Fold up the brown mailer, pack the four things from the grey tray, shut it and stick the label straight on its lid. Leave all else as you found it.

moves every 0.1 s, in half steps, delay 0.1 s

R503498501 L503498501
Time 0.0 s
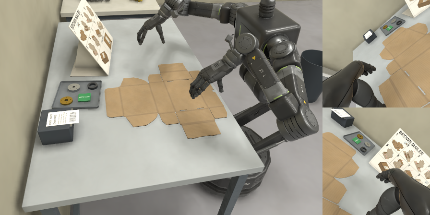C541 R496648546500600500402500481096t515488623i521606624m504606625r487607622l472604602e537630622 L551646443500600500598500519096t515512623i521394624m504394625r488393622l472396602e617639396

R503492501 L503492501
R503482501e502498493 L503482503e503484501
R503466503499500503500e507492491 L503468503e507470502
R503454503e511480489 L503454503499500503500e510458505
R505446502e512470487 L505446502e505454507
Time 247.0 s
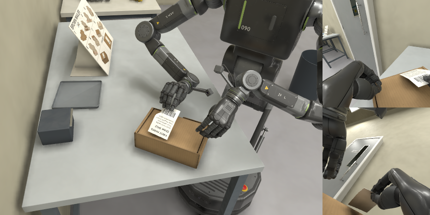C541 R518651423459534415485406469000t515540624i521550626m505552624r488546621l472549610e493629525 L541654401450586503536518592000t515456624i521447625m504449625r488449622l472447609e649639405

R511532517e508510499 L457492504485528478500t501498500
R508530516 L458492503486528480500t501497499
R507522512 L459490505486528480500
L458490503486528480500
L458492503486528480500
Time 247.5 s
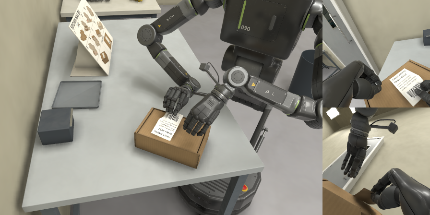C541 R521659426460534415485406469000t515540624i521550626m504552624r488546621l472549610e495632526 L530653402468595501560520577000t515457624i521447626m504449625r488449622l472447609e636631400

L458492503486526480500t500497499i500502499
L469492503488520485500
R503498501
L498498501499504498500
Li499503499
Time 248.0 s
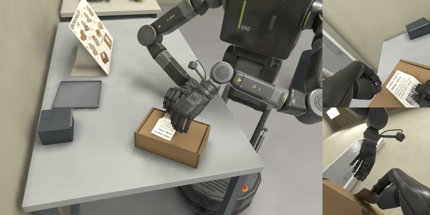C541 R521660427460534415485406469000t515540624i521550626m504552624r488546621l472549610e495632526 L522652403481598496576517562000t515457624i521446625m504449625r488449622l472447609e626624398

Ri499491497
hold
R503498503500496500500 Lt501496499i500503499
R504498505499494498500
R504498505499492496500
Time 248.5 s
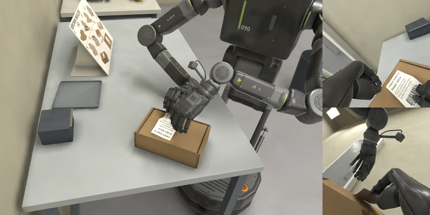C541 R521660427460534415485406469000t515540624i522549625m504552624r488546621l472549610e495632526 L522652403481598496577517562000t515457624i521446625m504449625r488449622l472447609e626623398

R506498504499492496500
hold
hold
Lt500497498
hold
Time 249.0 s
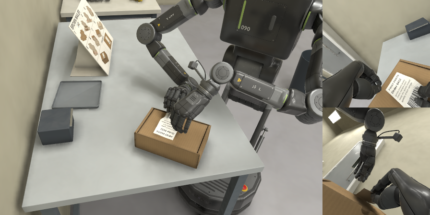C541 R522660427465535413485406469000t515540624i522549625m504552624r488546621l472549610e494631527 L522652403481598496577517562000t515456624i521446625m504449625r488449622l472447609e626623398

Lt500497499
Rt504514494i499493497m500494496 L498502505500508500500e502494495
L489512511500522500500e502492495
L482520515498532501500e502494495
L479524517500536500500
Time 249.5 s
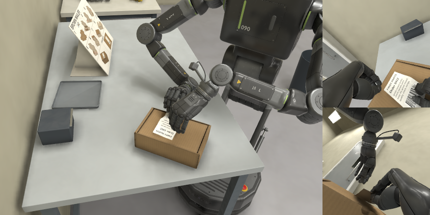C541 R522660427465535413485406469000t515539624i521549625m504551623r488546621l472549610e494630527 L520654404481598498582517555000t515457624i521447625m504450625r488449622l472447609e626623397

L478526519500538500500
L478522519501540502500
L481524518501536502500
L485524512501526502500
L491524510501518502500
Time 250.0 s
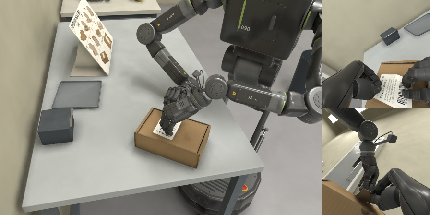C541 R522660427465535413485406469000t515539624i521548625m504551623r488546621l472549610e494631527 L515661409482598504595517526000t515457624i521447625m504450625r488449622l472447609e625621397

L496524506
L501522504
L503518503
Rt502508497i499498499m500498499 L504516500t501494498i500504499m500501499
Rt500501500i500501500m500501500 Lt502488496i499508498m500503499
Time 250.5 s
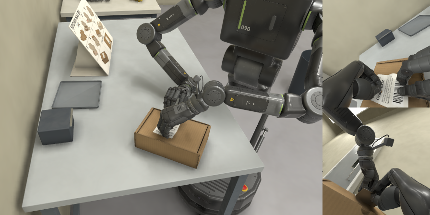C541 R522660427465535413485406469000t515538624i521548625m504550623r488546621l472549610e494631527 L513665410480598505596518521000t515456624i521447625m504450625r488449622l472447609e624622398

Rt500499500r500501500l500501500 Lt502484493i499510496m500504498
Rt500499500i500502501m500502500r500502500l500502500 Lt502484494
Rt501499499i500503501m500503500r500503500l500503500 L504514500501500497500
Rt501498499i500505501m500504500r500504500l500504500 L504514500
Rt501494500i500511502m500507502r500507500l500509500 Lm501504499
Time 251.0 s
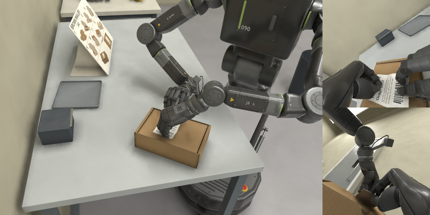C541 R522660428465535413485406469001t515535624i521549625m504553623r488548620l472552610e494631527 L513665410480598505596518520000t514454623i521446626m503450624r488449622l472447609e624623398

Rt501493500i500513500m500507502r500512501l500511500
Rt501493501r500511501
Ri500508500m500503501l500505500
Ri500503500
hold
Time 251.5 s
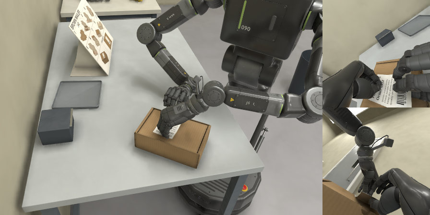C541 R522660428465535413485406469020t515527624i521563626m504561625r488561621l472563610e494631527 L513665410480598505596518520000t515454623i521446626m504450624r488449622l472447609e624622398

R500500496r500501500 L506514504
R498502490t501501500 L508514510
R496502489 L511512517
Rt501501500 L512512521
R501498497 L512512521
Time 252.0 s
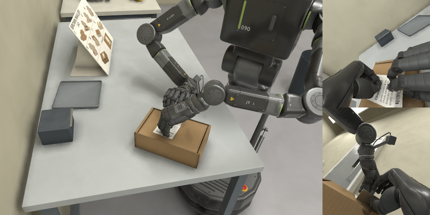C541 R521660426465535413485406469018t515529624i521562626m504561625r488562621l472564610e494631527 L514665412480598504596518520000t515454623i521446626m504450624r488449622l472447609e624623398

L512512521
L512514519
L509518512
L507520506
hold
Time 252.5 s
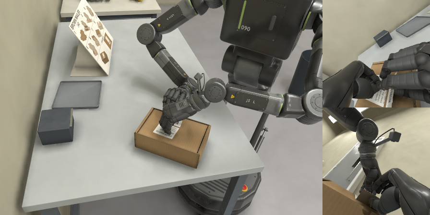C541 R521660426465535413485406469018t515529624i521562626m504561625r488562621l472564610e494631527 L515665414480598504596519520000t515453623i521446626m504450624r488449622l472447609e625625399

hold
hold
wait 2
R503500503t501501500
R505498509
R506498510
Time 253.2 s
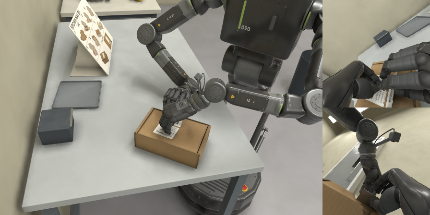C541 R522660426465535413485406469019t515528624i521562626m504561625r488562621l472564610e494631527 L515665414480598504596519520000t515453623i521446626m504450624r488449622l472447609e625625399

R505496513
R508496514
R508496514t501505499
R508496514t501507499
R508496516t501508499
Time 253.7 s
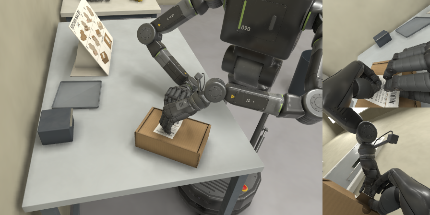C541 R523660429465535413485406469022t515525625i521562626m504561625r488562621l472564610e494631528 L515665415480598505596519520000t515453623i521446626m504451624r488449622l472447609e625625399

R511494522t500509498
R513492529t500509498
R515492533
R514492531t500509498
R511492524
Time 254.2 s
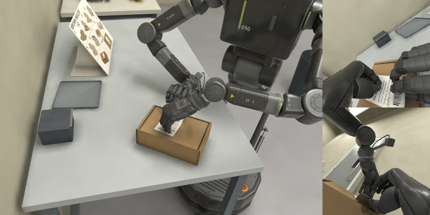C541 R524660433465535413485406469021t515526626i521562626m504561625r488562621l472564610e494631531 L515665416480598505596518520000t516453623i521445626m504453623r488450621l472447609e625625399

Rt500510497
Rt500510497
Rt500509497
Rt500499500
Rt500497501
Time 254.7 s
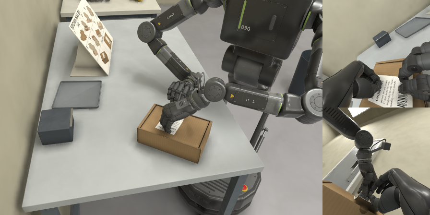C541 R526659437465534413485406469012t515535623i521562626m504561625r488562621l472564610e494630533 L515665416480598505596519520000t516452623i522445626m504454622r488450621l472447609e625625399

hold
R500502494t500499501
R499502492
R500502494e498498490
hold
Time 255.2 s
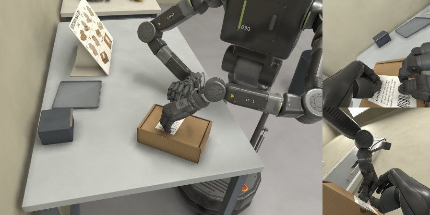C541 R526659436465535413485406469015t515532624i521562626m504561625r488562621l472564610e494631533 L515665416480598505596519520000t516452623i522445626m504454622r488450621l472447609e625625399

hold
R470490501518492497500
R445482507538484492500 Lt502480489i498516493m500502499
R428478509547480488500 Lt503474485i498520491m500504498
R431486505549480487500 Lt504473484
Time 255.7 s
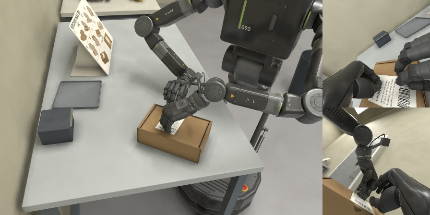C541 R520659437470545416485411457015t515532624i521562626m504561625r488562621l472564610e489622537 L515665416480598505596519520000t516452623i521445626m504454622r488450621l472447609e625625399

R433498498549482487500 Lt504474485
R438508494547482488500
R450516494538484492500 L509514495
R463518493528488494500 L512510498e505498496
R478522493516494496500 L513508499
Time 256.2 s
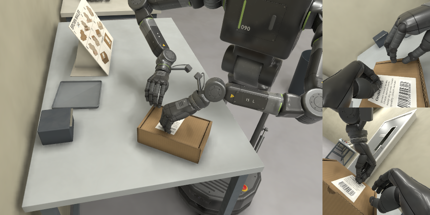C541 R505660438488576437486436425015t515532624i521562626m504561625r488562621l472564610e483601548 L515665416480598505596519520000t515450622i521445626m504454622r488450621l472447609e625625399

R490522495 L511504500
R499516498 L509504501
Lt503482490i499516493m501503499
R502504499t499497501 Lt502490495i500511496m501500501
Rt499496501 Lt500499498i500506498m500498501
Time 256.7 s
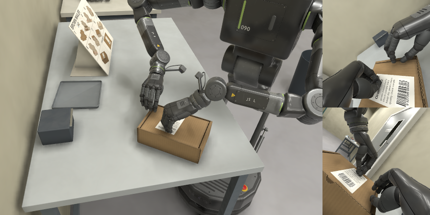C541 R502664437491581442487441420012t516535623i521562626m504561625r488562621l472564610e483601547 L516665416481598505596518520000t515450622i522445626m504453623r488447622l472447609e626624398

Rt499495501 Lt499504500i499503499m499497502
R502506499t499494501 Li499502500
R501512497 Lt499502500
R501514497t499492502 L502506506
Rt499491503 L496506519
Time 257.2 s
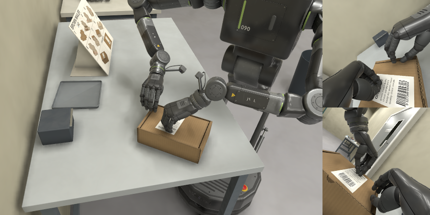C541 R502665438491581442487441420010t515537623i521562626m504561625r488562621l472564610e483601547 L516665416481598505596518520000t515454622i522445626m504453623r488448622l472447609e626624399

Rt499489503 L497506531
Rt499488503 L504506539
Rt499486503 L515506544i499502499
Rt499485503 L520506546
Rt499484503 L523504543
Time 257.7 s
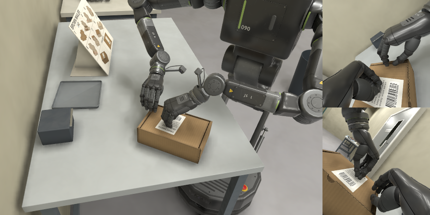C541 R502665438491581442487441420009t516537623i521562626m504561625r488562621l472564610e483601547 L517665424481598505596518520000t515455622i522446626m504453623r488449622l472447609e625627401

Rt498483503 L522504541
Rt498483503 L526504535
Rt498482504 L530504523
Rt498481504 L529504504m500497502e521500494
Rt498480504 L524502484
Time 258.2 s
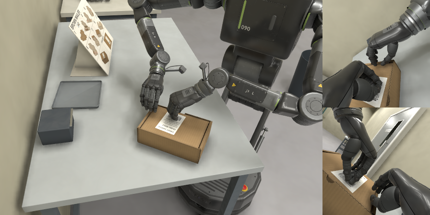C541 R502665437491580441487441421011t515536623i521562626m504561625r488562621l472564610e483601547 L523666433481598505596518520000t515455622i522446626m503452624r488449622l472447609e627631403

L512504465
Rt498480503 L497504454i500502499
Rt498479502 L486504448
Rt498478502 L479504446
L478504442
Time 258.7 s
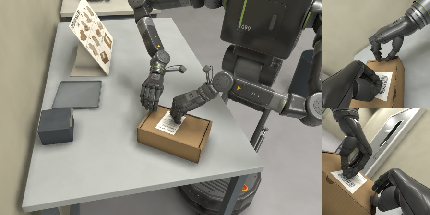C541 R502664437491580441487440421012t515535624i521562626m504561625r488562621l472564610e483601547 L524665427481598505596518520000t515456622i522446626m504453623r488449622l472447609e630628400

Rt498477502 L478504442i500502500
Rt498477503 L484504453
Rt498477503 L491506471
Rt498477503
Rt498476503 Li499502499m499496502
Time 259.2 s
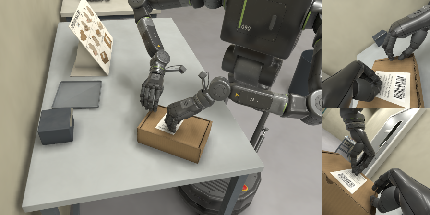C541 R502664437491580441487440421013t515534624i521562626m504561625r488562621l472564610e483601547 L519665417481598505596518520000t515456622i522446626m504453623r488449622l472447609e628625398

hold
R501512502 L502502493i499502499
R496486506504500499500 L507482491500498500500
R488456513t498473501i500503499m500503500r500503500l500503500 L517458489500496500500t500501500r499499500l500499501e512478480
R473432525506500500500t498470499i500508499m500509500r500509500l501508500 L537438490500494500500t499514503i501489503m499488504r498488503l497488503
R462418534509500501500t498476496i500513500m500514500r500513500l500514500 L555434493500490500500t500536504i502468503m497464505r498464504l496470502
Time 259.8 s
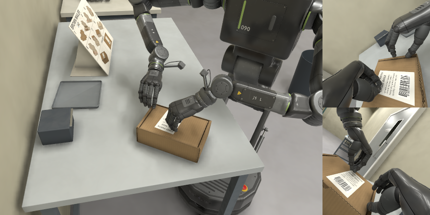C541 R500659439491581443487442420036t515513626i521563625m504563625r488564621l472566610e483598550 L521660415481598505596518522000t515457622i521446626m503449625r487448622l472446610e629623397

R455416543511500500500t501496498i500516500m500517500r500512500l500515500 L572436493500486500500t501549501i500453499m499453502r498452500l499458496
R452422547513500499500i500517500m500516500r500513501l500517499 L579442493500486500500t501544497m502457497r501462498l501467493
R454438542510500498500t501502501i500518500m500517500r500516501l500516498 L571454494500488500500t500526496i498478495r502481497l503482494
R463454532507498497500t500493500i500518500m500518500r500518500l500515496 L557468497502492499500t500510497m502490497r502490497l503492496
R466466528507500497500t500487500i500516500m500518500r500518499l500513495 L547476499501492497500r501495498l501493496
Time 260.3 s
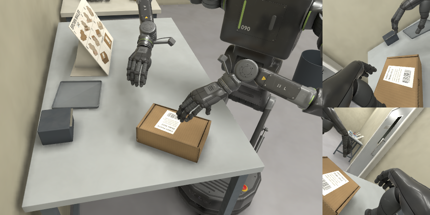C541 R489641449492586450486450415072t515502624i521590626m504589625r488587623l472592608e488584565 L538647414480598502593518532096t515512623i521398625m503394626r487397623l471402606e642619391

R467466526506500500500t500488499i500511500m500515500r500514499l500511495 L546478497499492498500
R479474519504500500500i500506499l500507496 L559472496500490500500l500497498
Ri500503499r500506500l500504498 L580468497500488500500t500499501
L598464498500486500500t500499501e576478492
Rt500499500 L600462498502486499500e579470493
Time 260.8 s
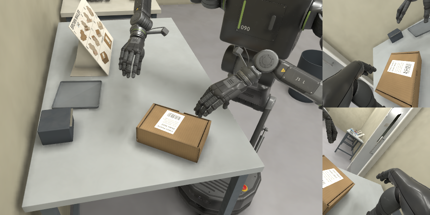C541 R483636454493588453486453413096t515488623i521605625m504607625r488606622l472604602e491581572 L553640413480598501590518540096t515513623i521397625m504393626r488393622l472396602e653617389

L575472499502490499500
hold
hold
L499500498499500498500
hold
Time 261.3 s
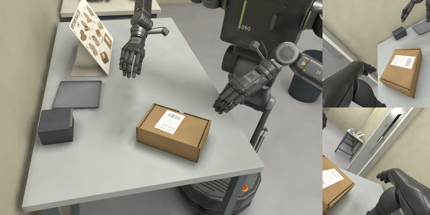C541 R483636454493588454486453413096t515488623i521605624m504607625r488607622l472605602e491581572 L565636413480598500588518545096t515512623i521397625m504393626r488393622l472396602e665613389

hold
hold
hold
R503496501
R503496503
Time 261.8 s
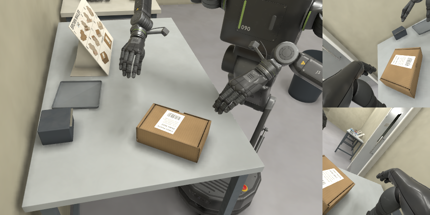C541 R483636454493588454486453413096t515488623i521605624m504607625r488607622l472605602e491581572 L565636413481598500588517545096t515512623i521397625m504393626r488393622l472396602e664613389

hold
hold
R504498499
hold
hold
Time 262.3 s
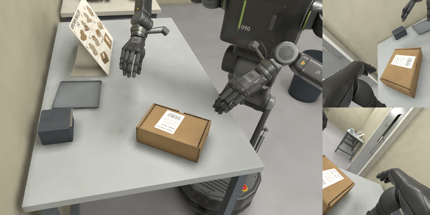C541 R483636455493588454486453413096t515488623i521605624m504607625r488607622l472604602e492581572 L565636413481598500588517545096t515512623i521397625m504393626r488393622l472396602e664613389

hold
hold
hold
hold
